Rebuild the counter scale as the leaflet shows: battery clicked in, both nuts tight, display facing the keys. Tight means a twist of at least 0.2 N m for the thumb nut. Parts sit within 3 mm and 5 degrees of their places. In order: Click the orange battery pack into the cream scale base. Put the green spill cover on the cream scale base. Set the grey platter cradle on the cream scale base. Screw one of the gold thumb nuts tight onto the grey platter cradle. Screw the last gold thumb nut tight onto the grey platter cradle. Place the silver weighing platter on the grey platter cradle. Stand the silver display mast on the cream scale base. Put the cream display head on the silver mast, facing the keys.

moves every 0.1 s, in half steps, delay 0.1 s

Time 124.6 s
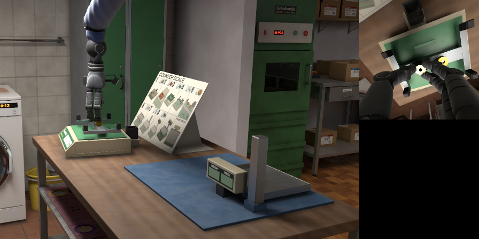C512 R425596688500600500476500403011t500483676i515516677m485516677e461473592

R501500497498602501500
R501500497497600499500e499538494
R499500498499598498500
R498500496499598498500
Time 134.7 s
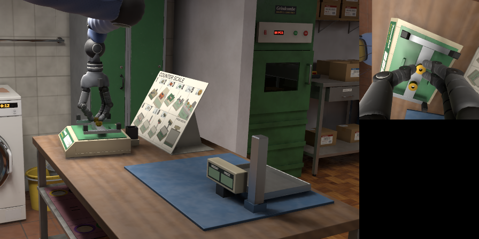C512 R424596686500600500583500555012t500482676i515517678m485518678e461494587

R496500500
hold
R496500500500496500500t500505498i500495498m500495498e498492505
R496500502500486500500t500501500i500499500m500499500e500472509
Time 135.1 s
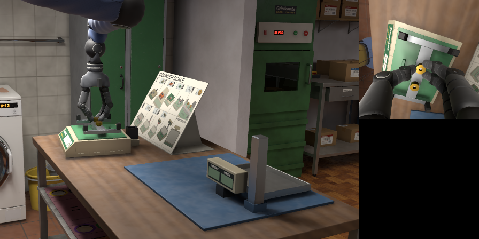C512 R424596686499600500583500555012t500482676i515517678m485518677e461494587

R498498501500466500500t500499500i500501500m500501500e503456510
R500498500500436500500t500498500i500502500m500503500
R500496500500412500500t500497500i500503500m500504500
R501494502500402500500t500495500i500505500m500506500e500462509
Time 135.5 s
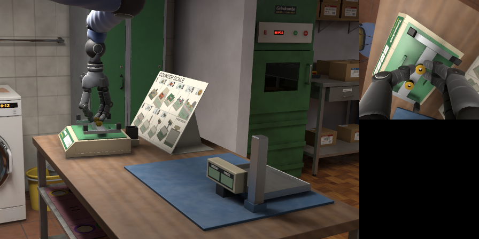C512 R424596686500600500553500585019t500479676i515520678m485521678e462486589

R498494501500400500500t500494500i500506500m500505500
R498494501500400500500i500504500m500503500
R498496501501402502500t500498500e497470508
R500496500501402502500
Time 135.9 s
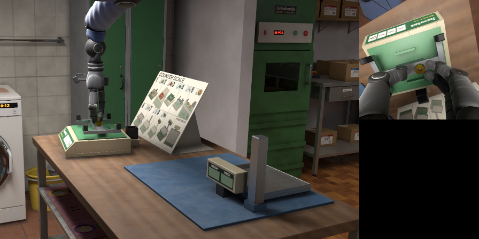C512 R425596687500600500482500598029t500473677i515525678m485525678e461478590

R500498500500400500500e495464512
R496500502502398499500
R497496504502396499500
R498496501500398500500e490456516
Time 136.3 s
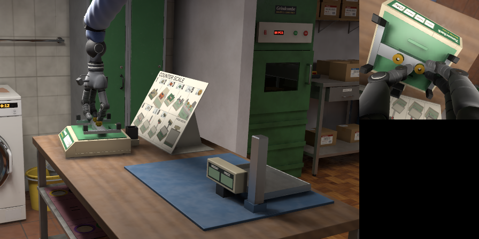C512 R425596687500600500419500559029t500473677i515525678m485525678e461470592

R498496501500404500500
R498496501501412502500
R497498499501414502500e493480508
R498496501500408500500
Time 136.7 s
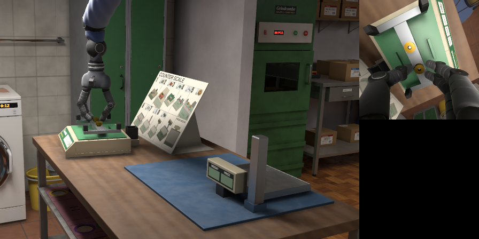C512 R425596687500600500400500495029t500473677i515525678m485525678e459461595

R496498502500400500500
R497496504502398499500
R496498502502396499500
R496496500500396500500
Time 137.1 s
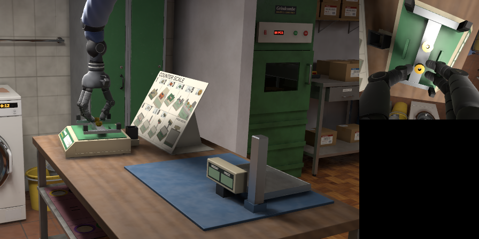C512 R425596687500600500431500428029t500473677i515525678m485525678e455453598

R496498500500394500500e474454524
R498496501500394500500
R496496500500392500500
R496498500501392502500
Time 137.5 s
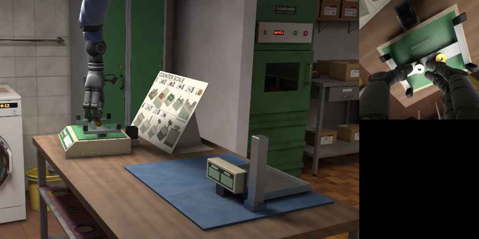C512 R425596687500600499503499400029t500473677i515525678m485525678e449443604

R496496500503392501500e467454523
R497496499503392501500
R497496499500392500500
R496498497500392500500
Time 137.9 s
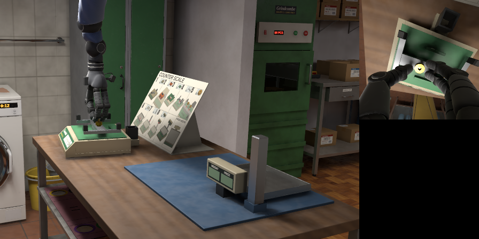C512 R424596687500600500574500433029t500473677i515525678m485525678e441432609

R497498499502390499500e453460530
R497498499500390500500
R497496499500398500500
R499498498501410502500
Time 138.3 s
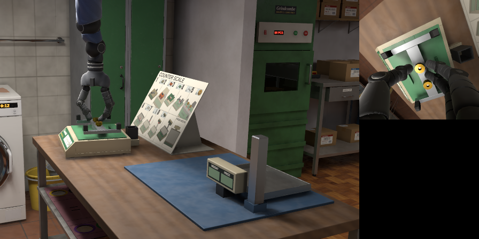C512 R424596687500600500600500497029t500473677i515525678m485525678e433425614

R499498498501440502500e488498508
R499498498500472500500e508510498
R499500498500492500500
hold
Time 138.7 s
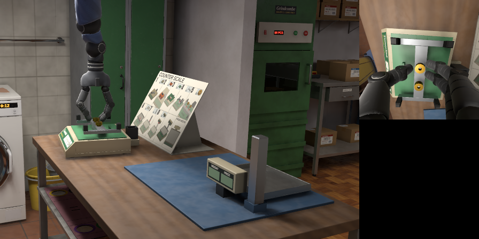C512 R424596686500600500594501534029t500473677i515525678m485525678e429423616

R497498499
hold
hold
hold
